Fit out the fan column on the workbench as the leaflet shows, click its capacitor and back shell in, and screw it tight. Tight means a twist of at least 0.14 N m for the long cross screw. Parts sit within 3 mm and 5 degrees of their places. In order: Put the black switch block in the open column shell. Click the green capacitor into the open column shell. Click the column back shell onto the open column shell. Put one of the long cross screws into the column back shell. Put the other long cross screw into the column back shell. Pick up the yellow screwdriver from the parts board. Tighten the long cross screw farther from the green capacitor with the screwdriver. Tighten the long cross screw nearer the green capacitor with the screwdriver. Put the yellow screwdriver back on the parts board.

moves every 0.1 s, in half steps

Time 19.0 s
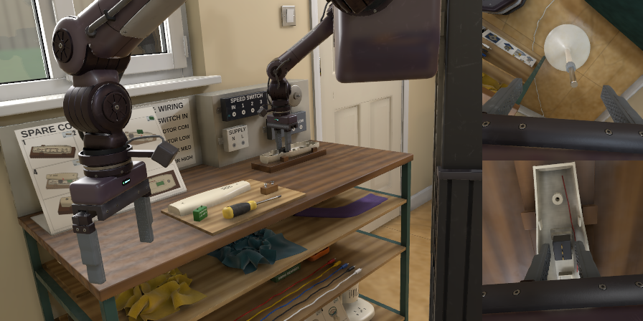C515 R533592633501600501436500577034e585478605 L453567390500600500466500406110e511462359

R495466489500498500500
R487468476
R473472453500496500500
R457476428500494500500
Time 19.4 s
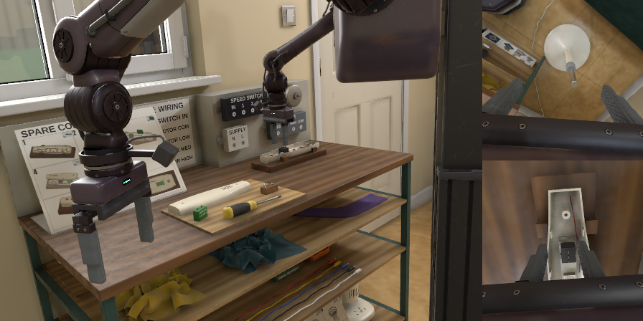C515 R528585626500600501434499575042e588476605 L453567390500600500466500406110e511462359

R446478412500494500500
R442478404498492500500
R443478400498492500500e449492501
R443480400500492500500
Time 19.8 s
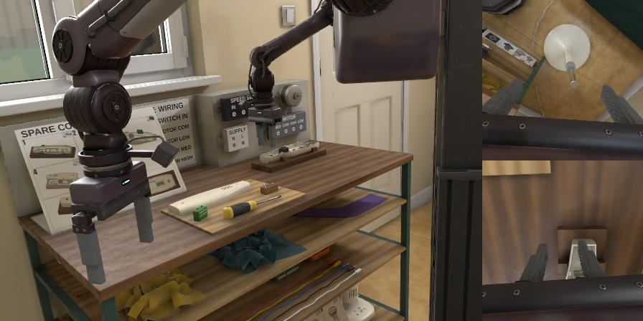C515 R515581604500600501430500571042e581475604 L453567390500600500466500406110e511462359

R441482400500490500500
R443484400498490500500
R445484400498490500500
R445486400500488500500
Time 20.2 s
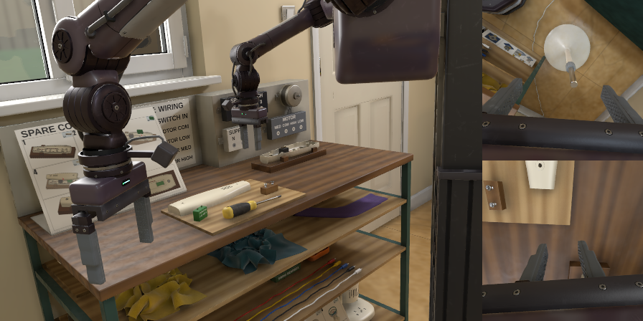C515 R502577582500600501424500566042e567475602 L453567390500600500466500406110e511463359

R443486398500488500500e413496470
R445488400498490500500e412496464
R445490400498490500500
R445490398498490500500
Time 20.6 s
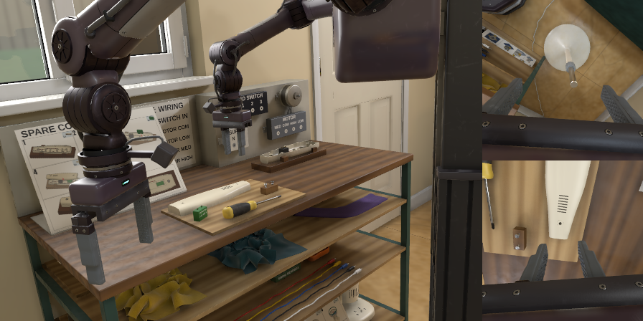C515 R489575559500600500419500559042e548475595 L453567390500600500466500406110e511462359

R447492399500490500500
R447494399500490500500
R447498397498492500500e420504426
R448500397498494502500
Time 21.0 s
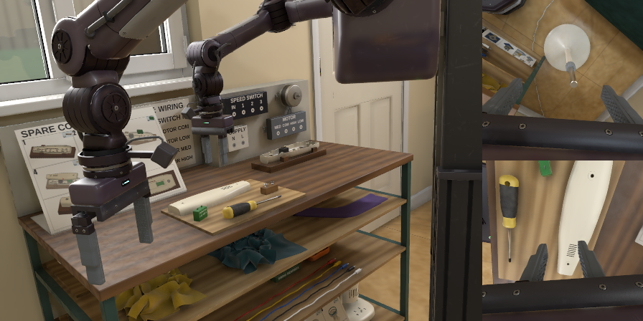C515 R476574535501600500416501553042e531476580 L453568390500600500466500406110e511463359

R451506398500494502500
R451512400500494500500
R460526413500494500500
R470540431498494502500
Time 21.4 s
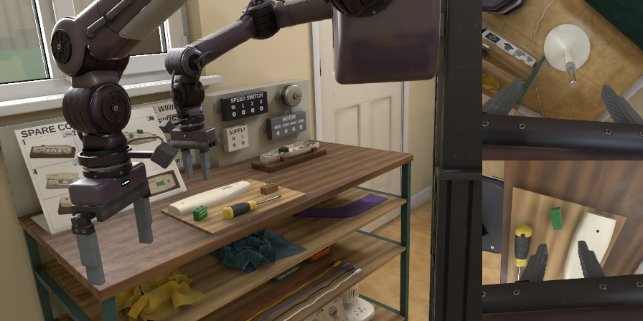C515 R466579514501600500413501549042e518481561 L453568390500600500466500406110e511463359

R483546461
R495540489
R502526502
hold
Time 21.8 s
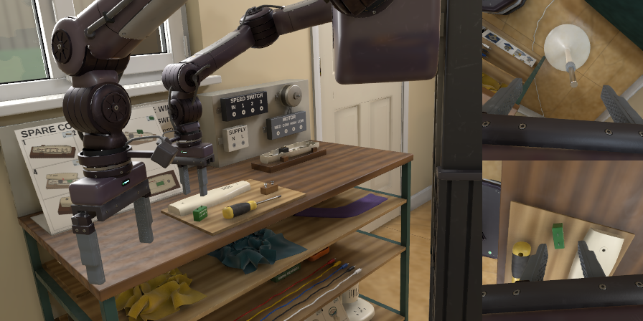C515 R464587511500600500413500549042e516486554 L453567390500600500466500406110e511463359

hold
hold
hold
hold
R503498503
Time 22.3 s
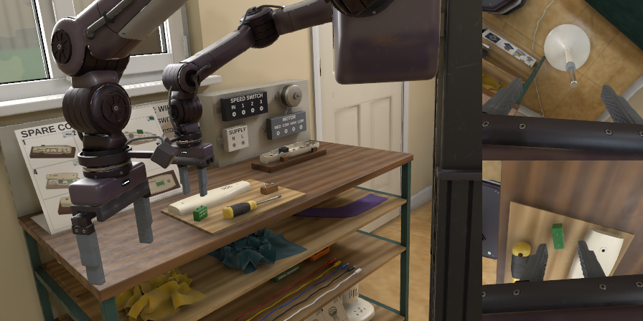C515 R464587511500600500413500549042e516486554 L453567390500600500466500406110e511463359

hold
hold
R508514500
R512530497
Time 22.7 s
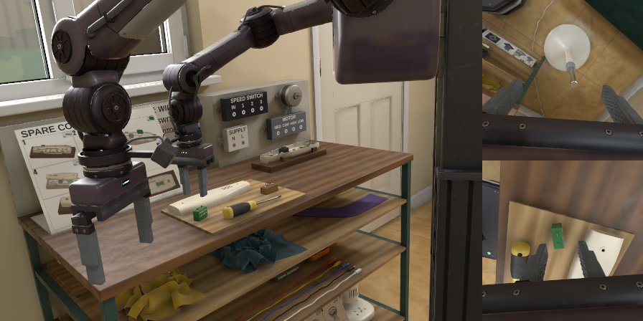C515 R464588511500600500413500549042e516487554 L453567390500600500466500406110e511463359

R514540497500498500500e496518480
R510544498
R506540499
R504530501
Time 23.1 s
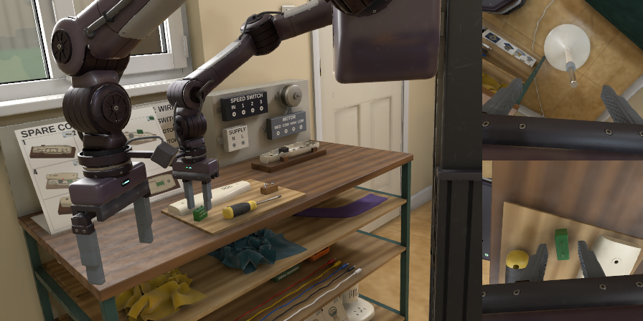C515 R466597510500600500412500548042e516491551 L453567390500600500466500406110e511462359

R502514502
R504504501
hold
R502498502502500500460
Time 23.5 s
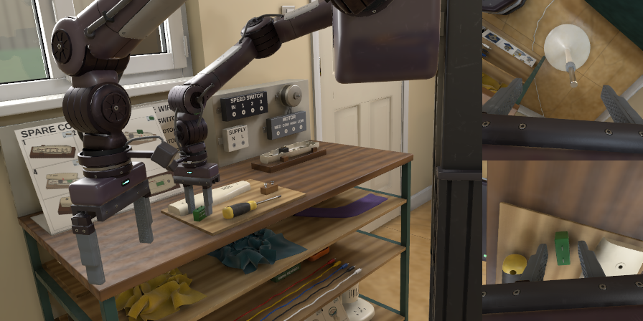C515 R466600510500600500412500548042e517493551 L453567390500600500466500406110e511462359

R502498502500500500460
R502498502500500500460
R502498502500500502463
hold
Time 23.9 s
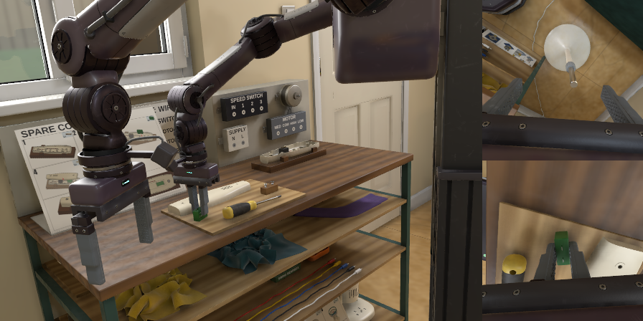C515 R466600510500600500412500548017e517493550 L453567390500600500466500406110e511462359

hold
hold
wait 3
R504480501
R505460503
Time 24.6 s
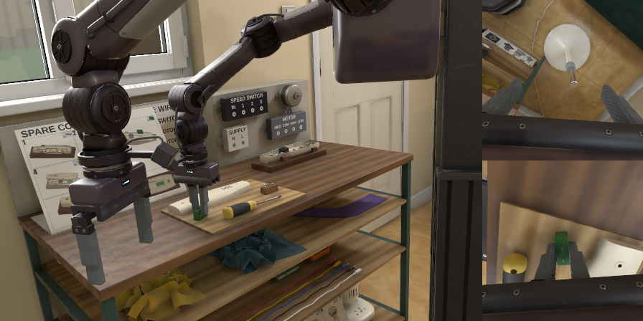C515 R466598510500600500412499548017e517492551 L453567390500600500466500406110e511462359

R504454509500502500500
R509456521
R519456547500504498500
R528456572500506498500
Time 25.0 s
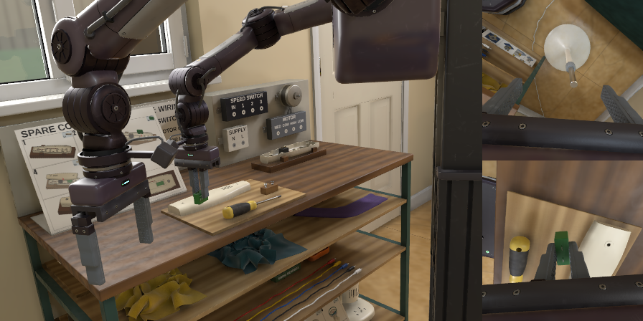C515 R468588516500600501413500550017e518486559 L453568390500600500466500406110e511462359

R538458590500506500500e538466580
R545458601500508500500e547464582
R550462604500508498500e559470581
R552468603500508498500e566474576
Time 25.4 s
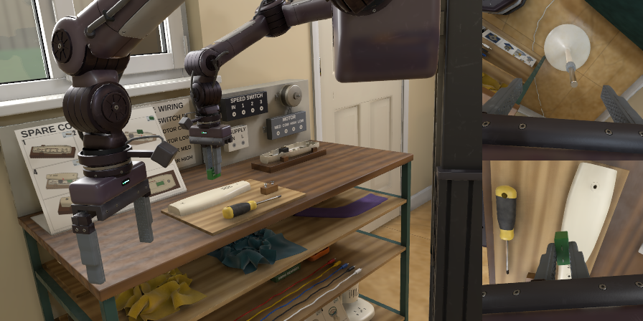C515 R477579537500600500416500554017e530479579 L453567390500600500466500406110e511462359

R554472605500510500500
R554474605500510500500
R558478604500510500500
R560480604500510500500
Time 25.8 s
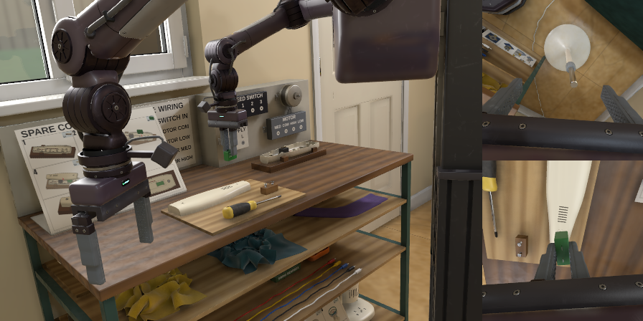C515 R488573560499600500421500561017e548474594 L453567390500600500466500406110e511462359

R562484603500510498500e580486540
R561488601500510498500e577484532
R563492601500510500500
R565494600502508500500
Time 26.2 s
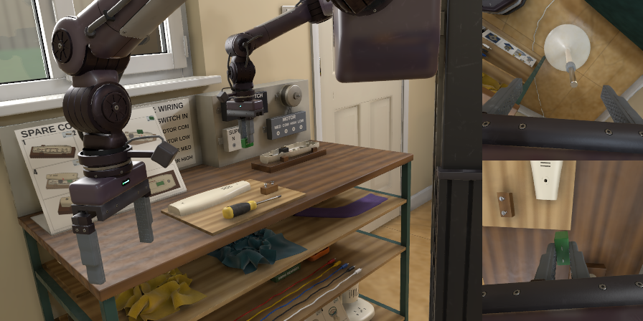C515 R502571583500600500426500567017e567472602 L453567390500600500466500406110e511462359

R568498602502508500500
R568500602500508500500
R569504597500508500500
R569506597502508500500
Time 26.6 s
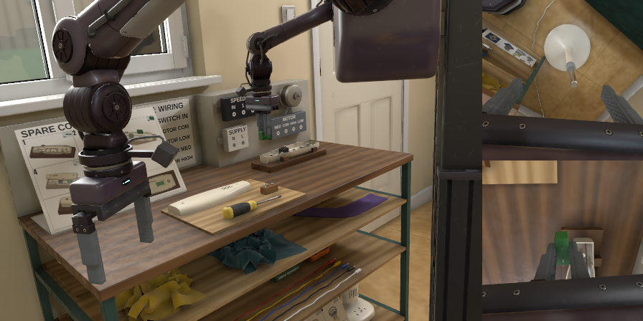C515 R517571606500600500430500571017e585473605 L453567390500600500466500406110e511462359

R570510595502508500500
R572514593500506500500
R574518592500504500500
R573520590500504500500
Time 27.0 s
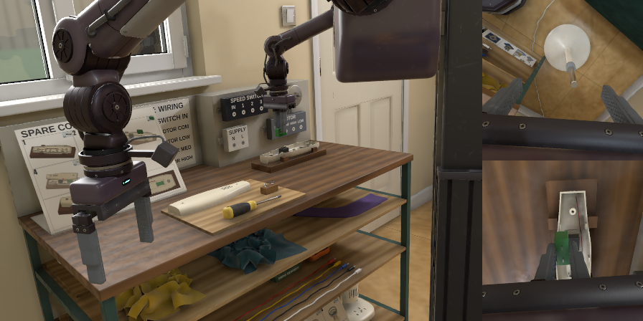C515 R533574627500600500433500574017e596474604 L453567390500600500466500406110e511462359

R572524584502506500500
R568528577
R551528556502502502500
R534526535500502502500
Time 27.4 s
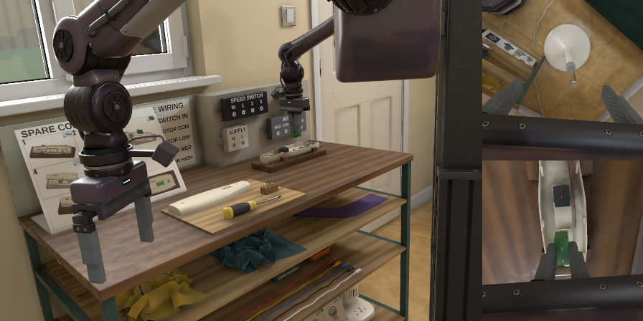C515 R547581644500600500435500576017e598476604 L453567390500600500466500406110e511462359

R518530517500502500500e480500504
R505532503
R498518498
R503506497
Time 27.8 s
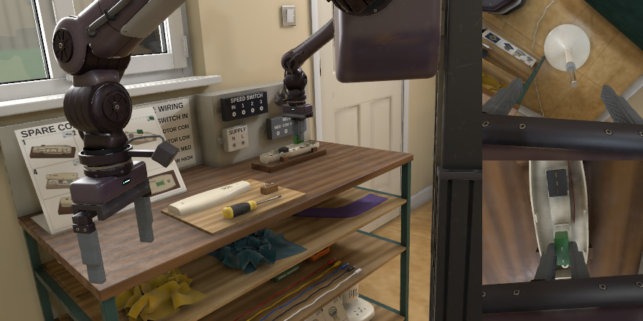C515 R548587646500600500436500577017e595476604 L453567390500600500466500406110e511462359

hold
hold
hold
R500498498
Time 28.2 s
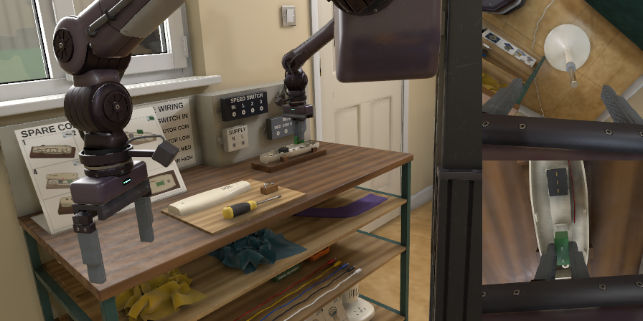C515 R549587646500600500436500577017e595476604 L453567390500600500466500406110e511462359

R499498496
R499498496
hold
R500498498
hold
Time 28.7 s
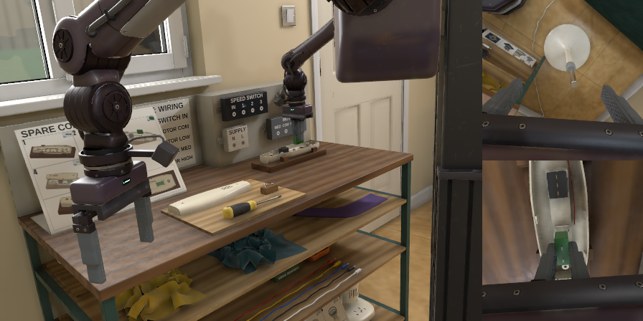C515 R548587646500600500436500577017e595476604 L453567390500600500466500406110e511462359

hold
R502500500
R502506500
R502508500
R502508500
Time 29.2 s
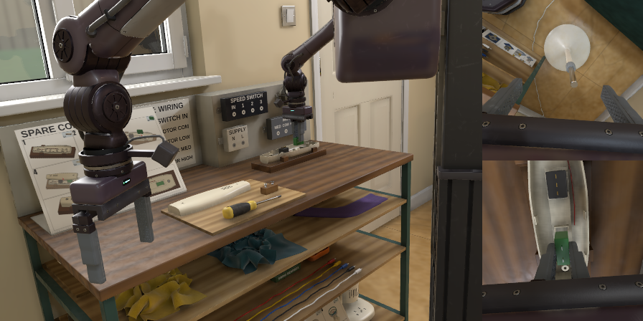C515 R548588646500600500436500577017e594477604 L453567390500600500466500406110e511462359

R502508498
R502508498
R502508498
R502508498
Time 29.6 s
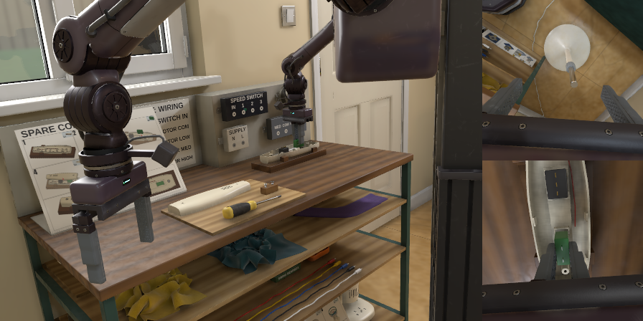C515 R548591646500600500436500577017e593477604 L453567390500600500466500406110e511462359

R500506500502502502500
R500506500
R502508498500500500500
R502512498
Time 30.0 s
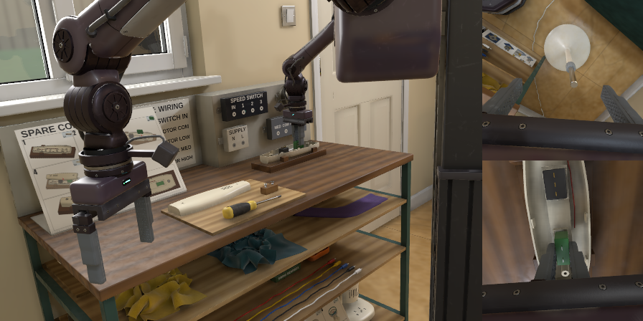C515 R548592646499600501437499577017e593478604 L453567390500600500466500406110e511462359

R502516498
R502520500
R502524500
R502528500
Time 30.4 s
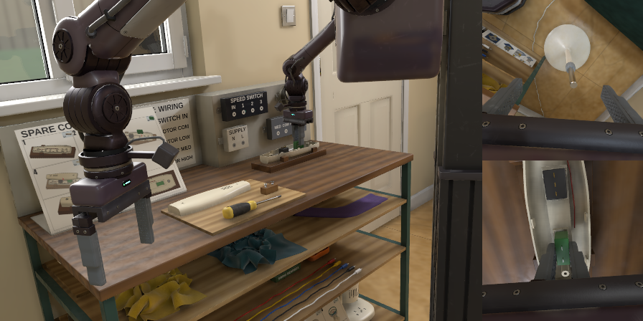C515 R548592646499600501437498577017e592478604 L453568389500600500466500406110e510462360

R502530500
R501504504500500500500
hold
hold
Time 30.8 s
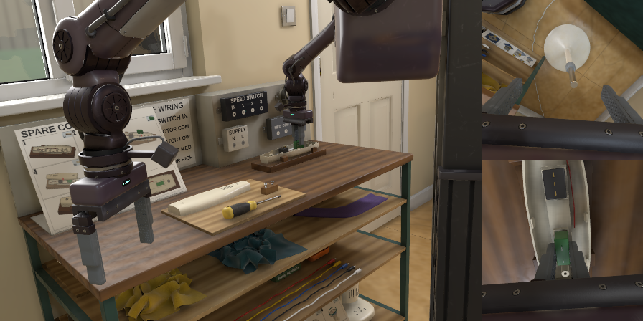C515 R548592646499600501437499578017e593478604 L453567390500600500466500406110e510462360

R500504502
hold
L504500499
R500500502
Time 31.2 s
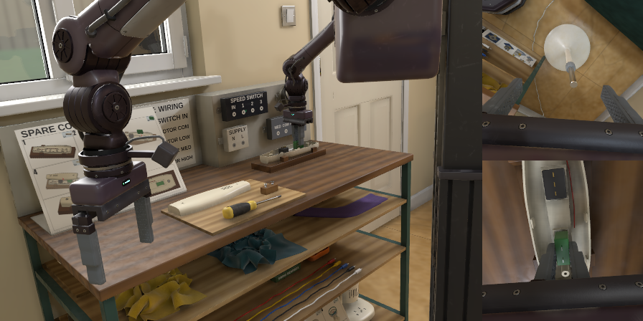C515 R548592646499600501437498578017e593478604 L453567390500600500466500406110e511462359

R500492502
R500482502
R502476500
R502480498
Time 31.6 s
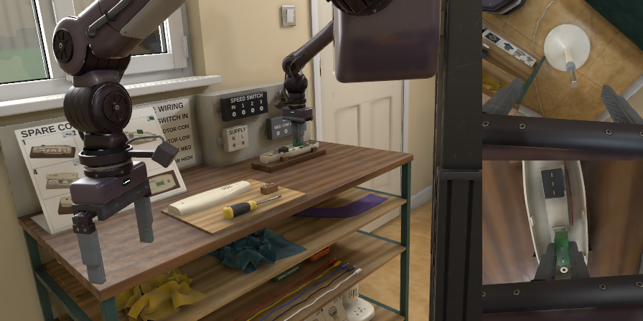C515 R548589647499600501437498577017e595477604 L453567390500600500466500406110e511462359

R502488498
hold
hold
hold
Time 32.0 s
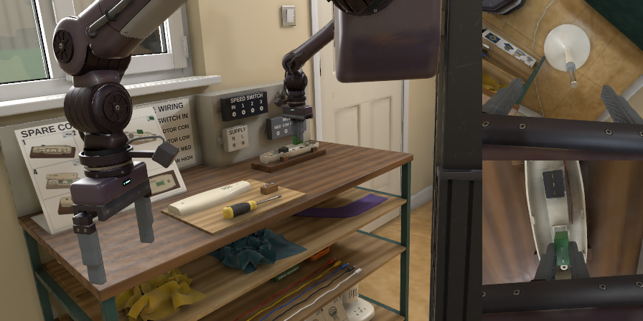C515 R548588647499600501437498577017e596477604 L453567390500600500466500406110e511462359

hold
R503498497
R506498499
hold
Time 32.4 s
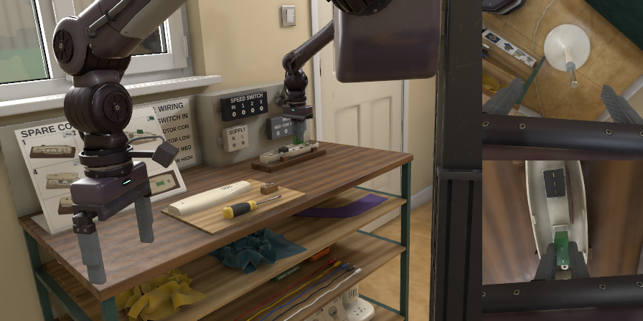C515 R548588647499600501437498577017e596477604 L453567390500600500466500406110e511462359

hold
hold
R502502498498498498500
R499504496497498497500
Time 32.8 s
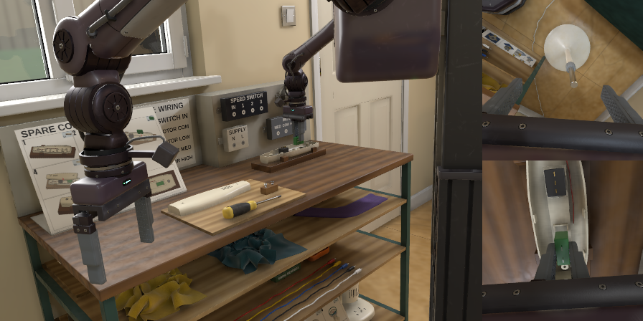C515 R548588647499600500436500577017e595477604 L453567390500600500466500406110e511462359

R499506496
R501508496
R502510498
R502510500
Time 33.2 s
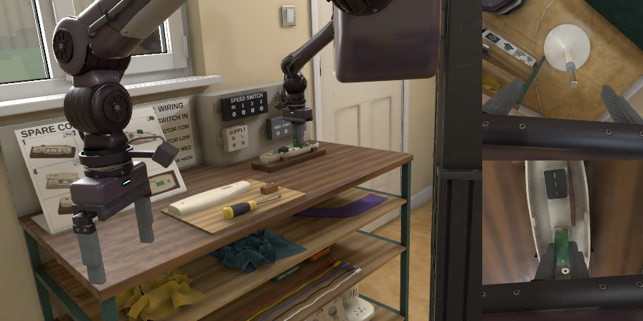C515 R548590647500600500436500577017e593478604 L453567390500600500466500406110e511462359

R502508500
R502508498
R500508498
R502512498
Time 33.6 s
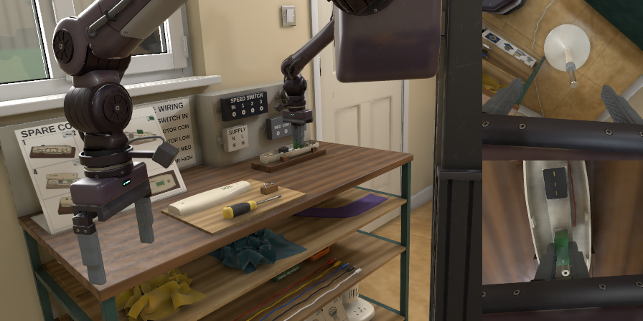C515 R548592647501600501436500577017e592478604 L453568390500600500466500406110e511462359

R502516498
R502520500
R502518500
R502518500
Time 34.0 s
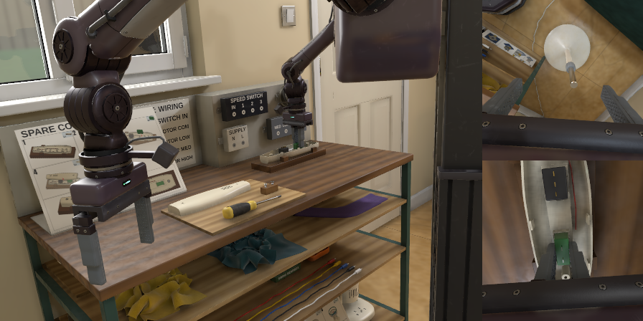C515 R548594646500600500436500577017e591479604 L453568390500600500466500406110e511462359

R502514500
hold
R502516500
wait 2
R502508500
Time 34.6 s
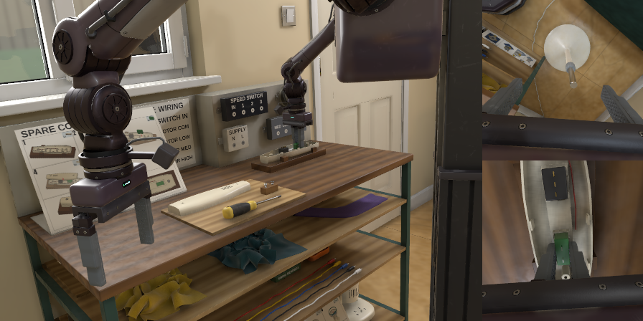C515 R548594646501600501436500577017e590479604 L453568389500600500466500406110e510462360

R502502500498498500512
hold
R502502500500500502500
L504498499
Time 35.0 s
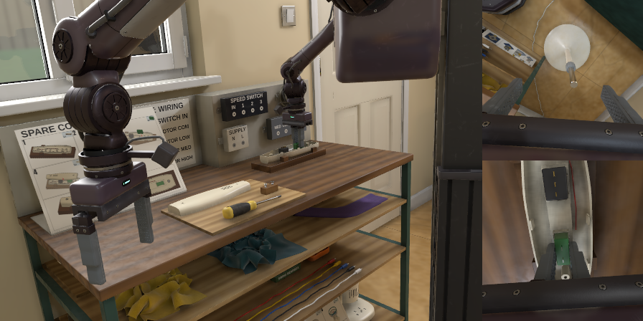C515 R548594646501600500436500577024e591479604 L453567390500600500466500406110e511462359

hold
hold
R502494498
R502480498
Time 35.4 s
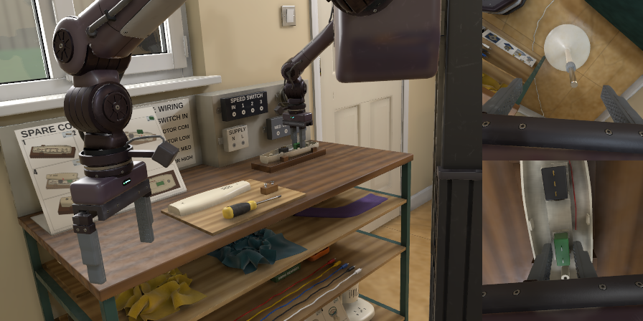C515 R548594646500600500436500577029e591479604 L453567390500600500466500406110e511462359

R500464498500498500540
R493456487500484500540
R484454473500470500540
R466452450500456500540
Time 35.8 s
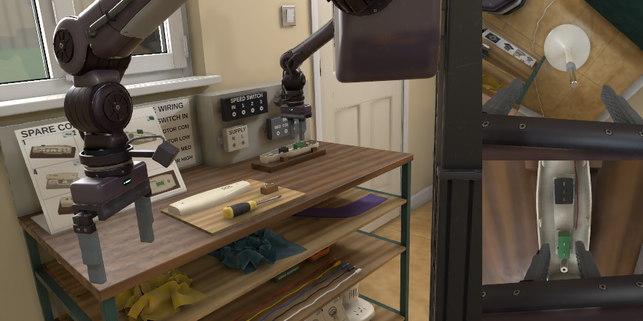C515 R546585644500600500427500569041e596476604 L453567390500600500466500406110e511462359

R449450427500442500540
R438452415500430500540
R437458411500424500536e482486504
R438466413500420500500e471484506
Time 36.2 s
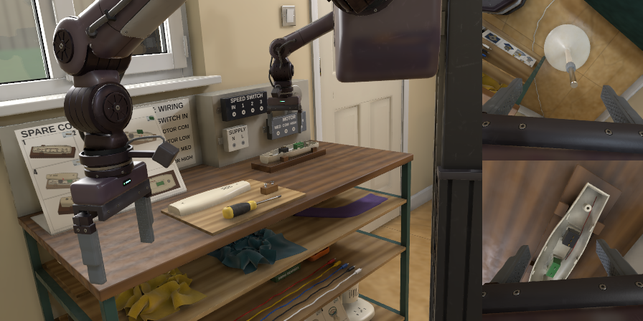C515 R533575626500600501403500523099e597474604 L453567390500600500466500406110e510461360

R440472415498418500500
R443476418498418498500
R444478422500416500500
R444480422500416500500
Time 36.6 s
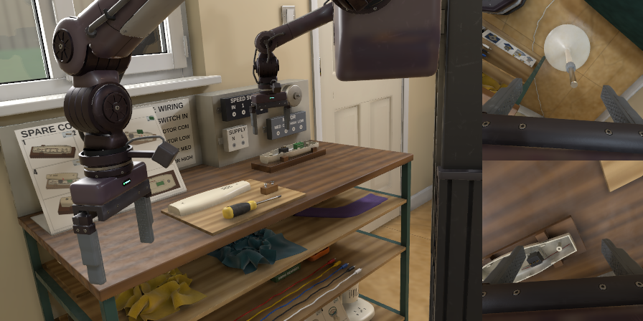C515 R520569608500600500409500460106e588472605 L453567390500600500466500406110e510461360

R446484422500418500500e438482497
R446486422498418500500e429480493
R443488420498418500500e426484490
R440492415500418502500e421488485
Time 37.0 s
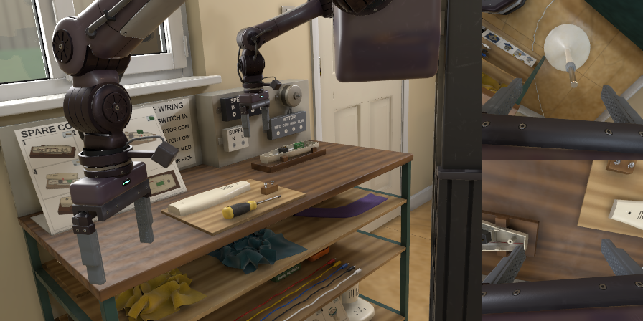C515 R507566590500600500451500413106e574468603 L453567390500600500466500406110e511462359

R437496411500418502500e408488475
R435498408500420500500
R432502406500426500500
R432510406498432500500
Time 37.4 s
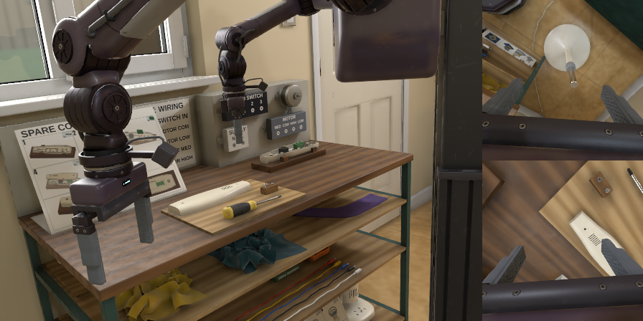C515 R491566570500600501511501401106e553466597 L453568390500600500466500406110e511462359

R434516406498438500500
R435522408500446502500
R438528413500452502500e414508427
R452536431498460502500
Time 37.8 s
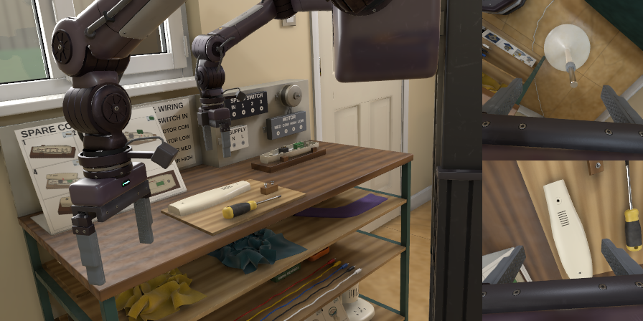C515 R477572549500600500552500415106e533467583 L453568390500600500466500406110e511462359

R464540451498468502500
R482540475500480500500
R497536495500492500500
R502520502
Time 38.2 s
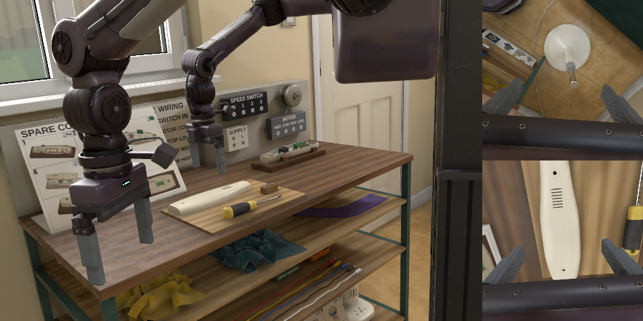C515 R471581542500600500566500425106e526472575 L453568390500600500466500406110e511463359

hold
hold
hold
hold
hold
